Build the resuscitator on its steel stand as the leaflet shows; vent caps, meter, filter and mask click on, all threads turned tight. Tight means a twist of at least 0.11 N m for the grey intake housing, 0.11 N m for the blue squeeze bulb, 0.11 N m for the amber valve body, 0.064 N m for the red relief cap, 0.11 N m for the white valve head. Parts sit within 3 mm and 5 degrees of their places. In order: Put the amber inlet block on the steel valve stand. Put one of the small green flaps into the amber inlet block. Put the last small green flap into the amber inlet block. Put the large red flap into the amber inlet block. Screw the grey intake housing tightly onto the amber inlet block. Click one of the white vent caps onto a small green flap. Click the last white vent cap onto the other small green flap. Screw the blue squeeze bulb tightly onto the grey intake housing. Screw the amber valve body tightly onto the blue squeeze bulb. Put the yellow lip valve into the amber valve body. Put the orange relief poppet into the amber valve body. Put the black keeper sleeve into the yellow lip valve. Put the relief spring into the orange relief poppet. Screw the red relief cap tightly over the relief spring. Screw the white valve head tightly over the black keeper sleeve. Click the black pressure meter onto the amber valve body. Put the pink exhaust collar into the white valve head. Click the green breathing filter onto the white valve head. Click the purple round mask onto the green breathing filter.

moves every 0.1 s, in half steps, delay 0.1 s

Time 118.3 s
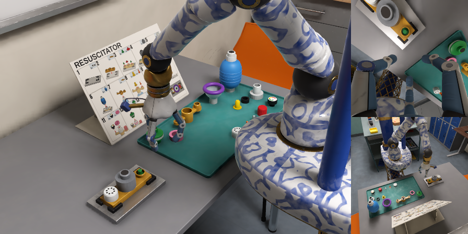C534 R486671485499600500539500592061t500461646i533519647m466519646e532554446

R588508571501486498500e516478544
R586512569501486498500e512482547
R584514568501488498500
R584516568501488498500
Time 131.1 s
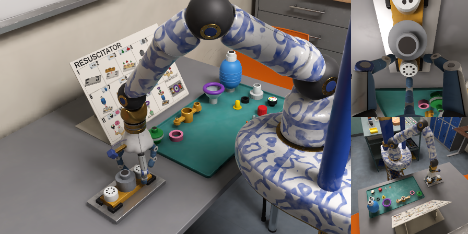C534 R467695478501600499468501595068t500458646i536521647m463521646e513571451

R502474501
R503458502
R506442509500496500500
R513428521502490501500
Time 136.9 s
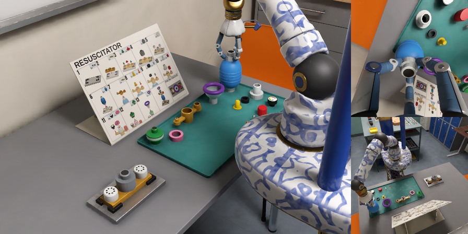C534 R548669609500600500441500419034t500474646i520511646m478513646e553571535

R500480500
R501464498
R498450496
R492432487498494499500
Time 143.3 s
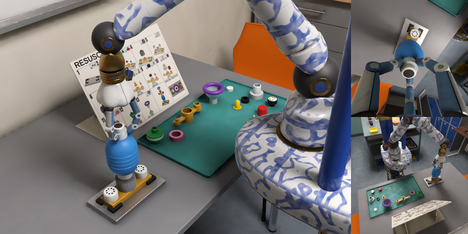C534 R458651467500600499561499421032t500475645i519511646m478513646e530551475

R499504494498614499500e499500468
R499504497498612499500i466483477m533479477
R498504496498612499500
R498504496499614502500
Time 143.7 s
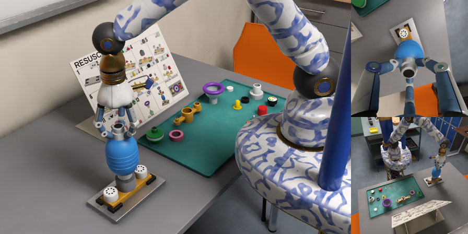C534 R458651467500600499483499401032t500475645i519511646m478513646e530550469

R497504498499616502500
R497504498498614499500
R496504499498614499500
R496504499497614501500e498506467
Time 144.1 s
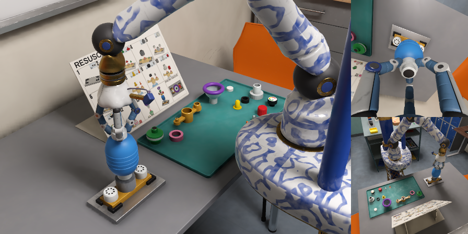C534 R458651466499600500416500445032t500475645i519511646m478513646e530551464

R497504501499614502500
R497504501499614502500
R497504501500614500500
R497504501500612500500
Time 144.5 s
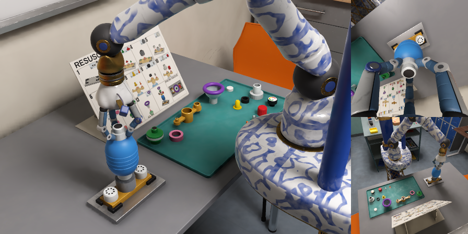C534 R457651466500600501403499525032t500475645i519511646m478513646e530552458

R496504502499612502500
R498504503499614502500
R499504502499614502500e498514467
R501504503500614500500
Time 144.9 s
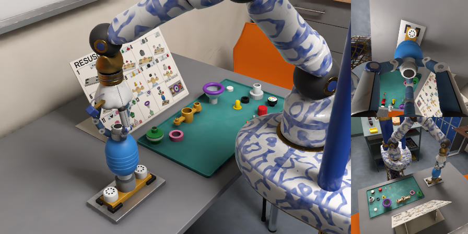C534 R457652467500600501452499588032t500475645i519511646m478513646e529554453

R501504503500614500500
R501504503499612502500
R502504501499612502500
R503504502500614500500
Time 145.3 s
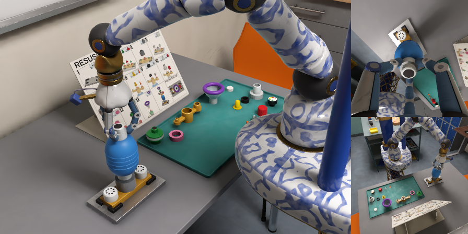C534 R457652467501600500532499595032t500475645i519511646m478513646e529556447

R502506501500614500500e494520462
R503506499500614500500
R503506499500614500500
R503506499498610499500
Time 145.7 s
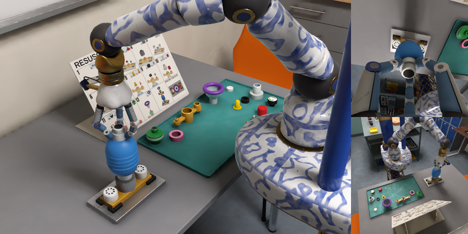C534 R457652467501600500591499541032t500475645i519511646m478513646e528559440

R503504499498586499500
R501504498500558500500
R501506498500530500500
hold
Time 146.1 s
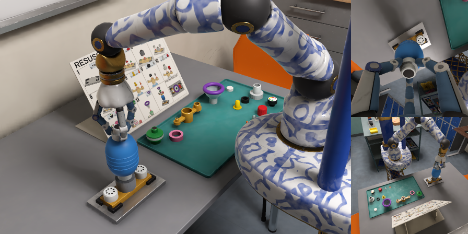C534 R458652467500600499598500480032t500475645i519511646m478513646e528562435

R500504500501502498500
hold
hold
Rt500520491i474487485m526484485
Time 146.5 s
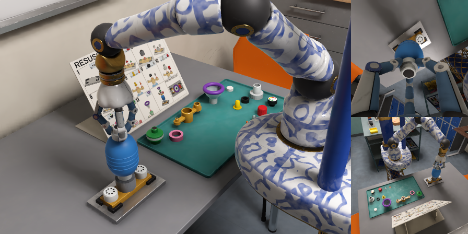C534 R458652467501600500597499475032t500475645i519511646m478513646e528563435

Rt500507497i490495496m510494496
Rt500499500i500500501m500500501
Rt500499500i501501500m499500500
Rt500499500i501501500m499501500
Rt500498500i501501499m499501499
Rt500494500i506503500m496502500
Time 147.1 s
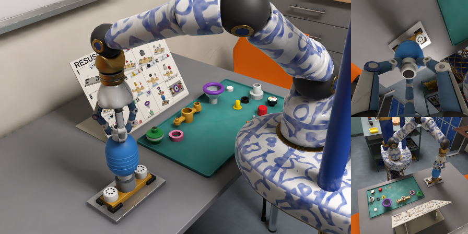C534 R458652467501600500597499475038t500472646i521513647m476514646e528563435

Rt500493501i509505500m495503500
Rt500495500i507504500m496502500
Rt500499500m498501500
R500500500500498500500i501500500
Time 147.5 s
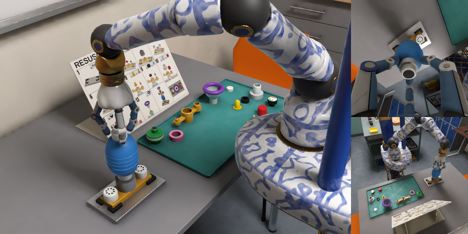C534 R458652467501600500597499475051t500466646i529517646m471517646e528563435

R498496499500484500500
R497494498500466500500
R498494499502440501500
R498498499502416501500e503488517
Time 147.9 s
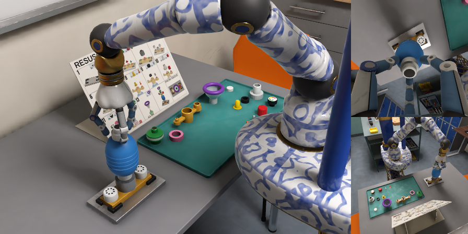C534 R457652467501600500600499493051t500467646i529517646m471517646e528562436

R499498502500400500500
R499498502500392500500
R502498501500390500500
R500500500502392501500
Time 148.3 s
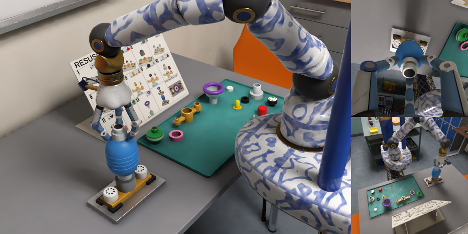C534 R457651467500600501579499562051t500467646i529517646m471517646e529559441

R500500500502390501500
R500500500500388500500
R500498500500390500500e502488526
R500498500500390500500
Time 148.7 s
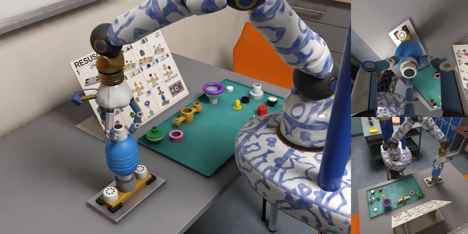C534 R457652467500600501509499600051t500467646i529517646m471517646e530555448

R502500501500392500500
R502500501500390500500
R500498500502390501500
R500500500502392501500
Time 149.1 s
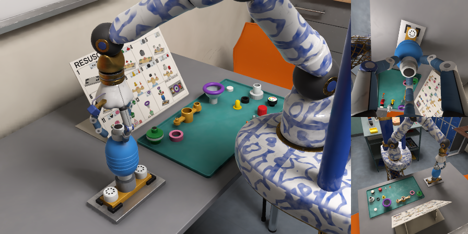C534 R457651467499600500434499575051t500467646i529517646m471517646e530553454

R500500500500390500500
R499500502501390498500e497496522
R500498500501390498500
R500500500500392500500
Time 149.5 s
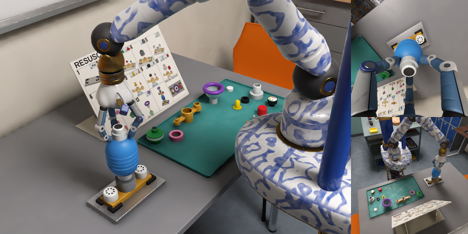C534 R457651467499600500400499505051t500467646i529517646m471517646e530551459

R501500503500390500500
R502500501502390501500
R500498500502390501500
R500498500500392500500e498502518
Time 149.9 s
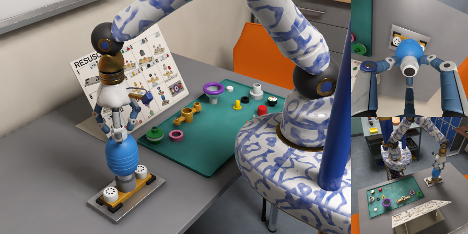C534 R457652467499600499428499431051t500467646i529517646m471517646e530551465

R500500500501390498500
R501500498501388498500
R499500502502392501500
R499500502502392501500
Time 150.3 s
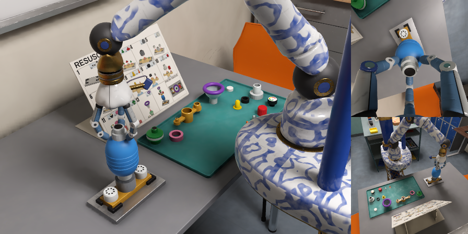C534 R457651467501600499500499400051t500467646i529517646m471517646e529551469

R500500500500390500500
R500498500500390500500
R500500500500390500500
R500500500502396501500
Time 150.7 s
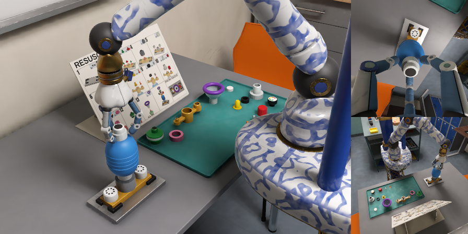C534 R457651467501600500572499431051t500467646i529517646m471517646e529551475

R500500500502418501500e499502512
R502500501500446500500
R503500499500472500500
hold
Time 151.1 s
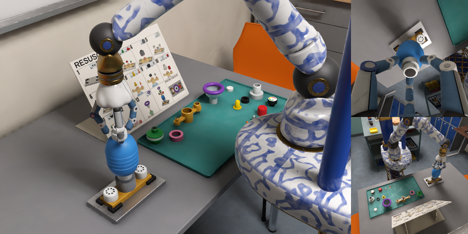C534 R457652467501600500597499477051t500467646i529517646m471517646e529552478

R500498500
hold
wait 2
R500502500t500504500i495498500m504498500
R501502498t500510500i491495500m509495500
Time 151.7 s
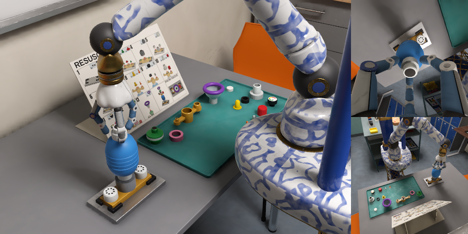C534 R457651467500600500598500478051t500467646i529517646m471517646e529552478

R501502498t500510500i490494500m510494500
Rt500502500i496497499m504498499
Rt500508497i486492494m513493494
R500500500500502500500t500518491i475486485m524486486
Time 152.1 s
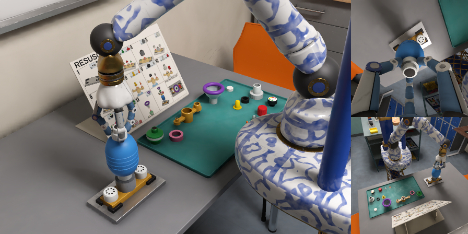C534 R457652467500600500598500478037t500474646i523513647m477513647e529552478

R500500500500520500500t500523488i470483480m529483481
R500498500500542500500i471484481m528484482
R500498500498570499500i471484482m527484483
R500498500498594499500
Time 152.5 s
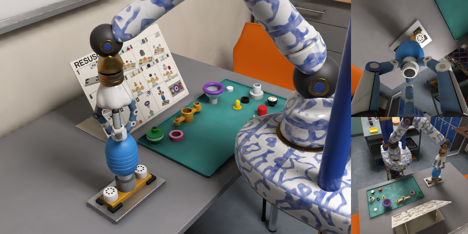C534 R457652467501600500591499459033t500476645i522512646m479512645e529552477

R502498501500608500500t500521490
R502498501500610500500
R500498500499608502500e503496471
R500500500499608502500
